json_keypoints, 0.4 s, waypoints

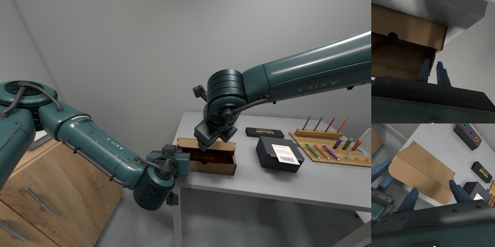R 456 -20 165, 53 1 -85, 65 -65 40, 78. L 455 95 97, 91 0 -41, -2 100 -3, 18. Base. Camera 118 13 418, 84 12 -52, 15 -99 0
{"right": {"points": [392.2, -21.3, 266.9, 424.0, 11.3, 145.6, 487.4, -52.1, 184.6]}, "left": {"points": [345.3, 94.5, 146.5, 454.3, 114.2, 96.6, 455.0, 75.7, 97.7]}, "base": [0.0, 0.0, 0.000]}

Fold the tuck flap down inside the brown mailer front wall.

{"right": {"points": [392.4, -21.0, 266.2, 424.2, 11.4, 144.9, 487.6, -52.0, 184.0]}, "left": {"points": [351.3, 148.3, 162.8, 457.3, 151.2, 103.9, 451.1, 116.3, 101.7]}, "base": [0.1, -0.3, 0.000]}
